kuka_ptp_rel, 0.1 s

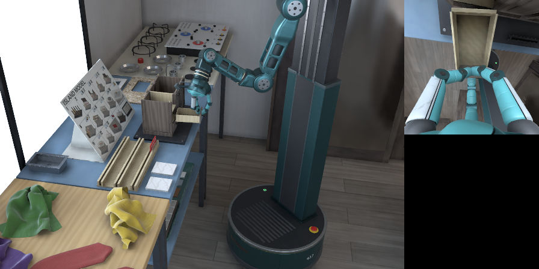R joints 30 10 114 30 -97 139, 425 -135 122, -3 0 -100, -92 -39 3, 0, tips 0 -6 148, 5 3 151, -11 7 152. Torso joints 774. Base. Camera 1410 1294 1120, -48 -69 -54, -82 57 1

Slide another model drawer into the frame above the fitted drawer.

GRIP(34.1)
